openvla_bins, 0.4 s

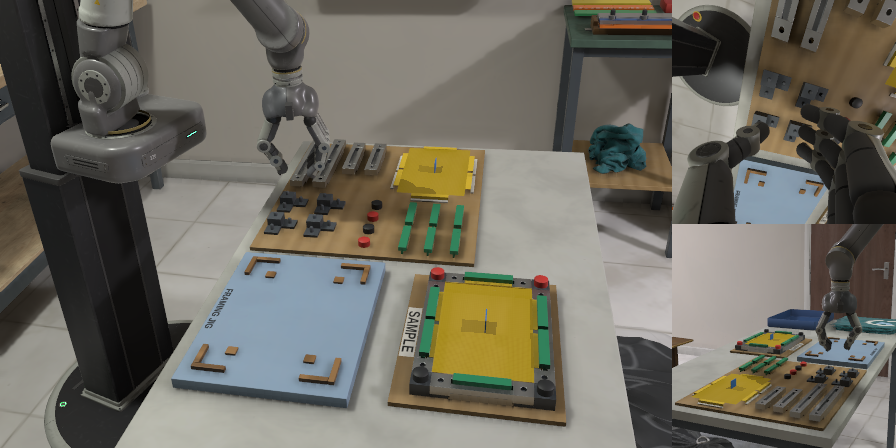R -82 -127 1515, 7 86 50, 100 -7 -1, 39, tips 0 -32 176, 30 30 178, 0 30 178, -30 30 178. Camera 782, -5 -86 -50

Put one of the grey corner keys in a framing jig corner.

117 130 147 129 158 146 66 128 128 128 128 128 128 128 128 128 128 128 128
